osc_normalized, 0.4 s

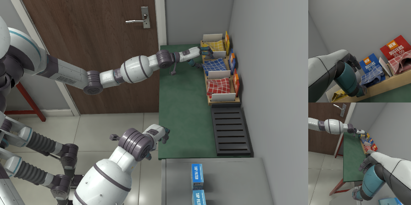R 692 -138 189, 1 0 -100, 50 86 0, 71, tips 21 13 153, 29 104 155, 5 103 154. L 959 487 73, 72 19 -66, -65 -15 -75, 63, tips 21 -16 154, 30 -99 155, 5 -99 154. Base. Camera 781 -649 1125, -8 62 -78, 100 3 -8

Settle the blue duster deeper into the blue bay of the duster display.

[0.000, 0.000, 0.000, 0.000, 0.000, 0.000, -0.19, 0.000, 0.000, 0.000, 0.000, 0.000, 0.000, 0.000, 0.000, 0.000, 0.006, 0.005, 0.014, 0.000, 0.000, 0.000, -0.05, 0.000, 0.000, 0.000, 0.000, 0.000, 0.000, 0.000, 0.000, 0.000, 0.000, 0.000, 0.000]
